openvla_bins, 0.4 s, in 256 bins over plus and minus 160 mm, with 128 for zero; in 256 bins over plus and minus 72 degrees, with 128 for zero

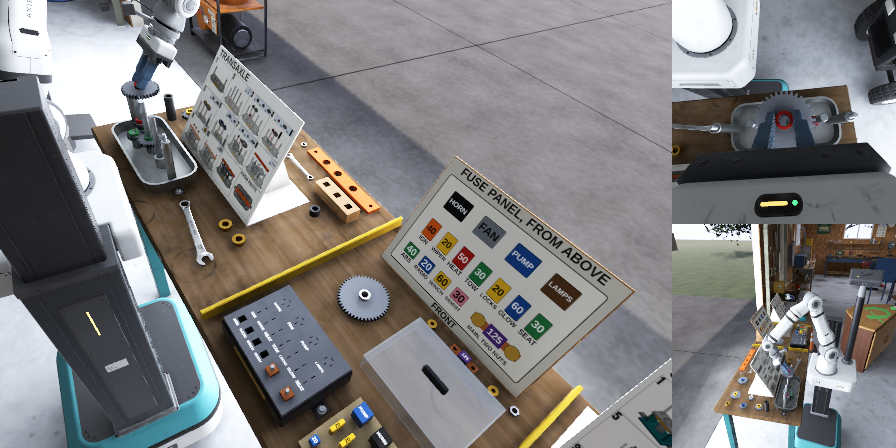R -489 -356 1024, -57 76 31, -58 -63 52, 24. Base. Camera 774, 13 -69 -71

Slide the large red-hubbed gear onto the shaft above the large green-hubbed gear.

123 131 136 129 128 128 0 128 128 128
